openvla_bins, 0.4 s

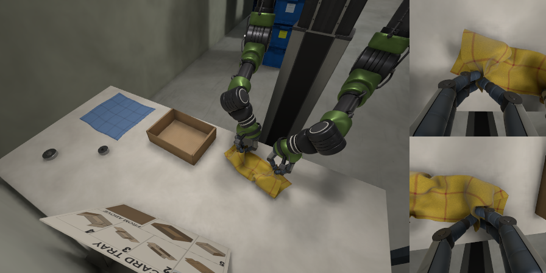R 162 51 774, 1 65 76, -83 -41 37, 0, tips 0 -9 146, 12 4 148, -12 4 147. L 276 122 710, 1 66 75, -83 -41 37, 0, tips 0 8 147, 12 -4 147, -12 -4 148. Base. Camera 693, -2 -66 -76

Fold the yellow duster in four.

123 116 102 128 128 128 0 128 128 128 128 128 128 128 128 128 124 113 104 128 128 128 0 128 128 128 128 128 128 128 128 128 128 128 128
